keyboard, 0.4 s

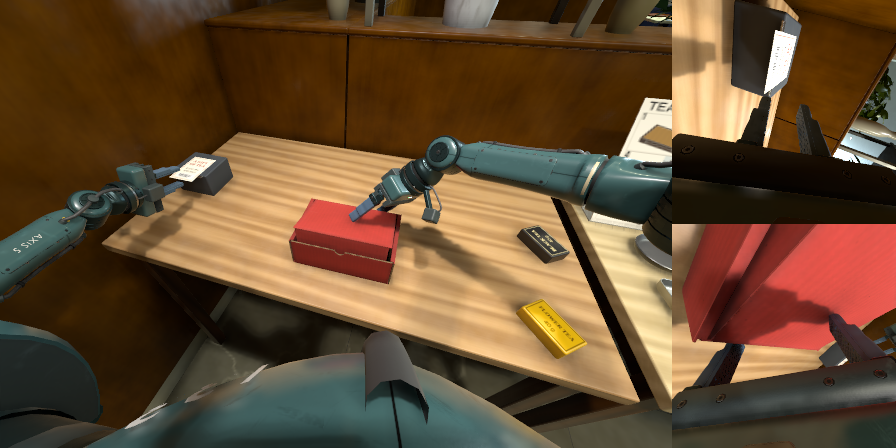R 79 411 439, -59 79 12, -68 -41 -61, 100. L -419 390 552, 27 28 92, 8 -96 27, 32. Base. Head 9 46. Camera 504, 0 71 70, 100 0 0

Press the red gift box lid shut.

R> x1 L> a19 f3 w14 i2 l1
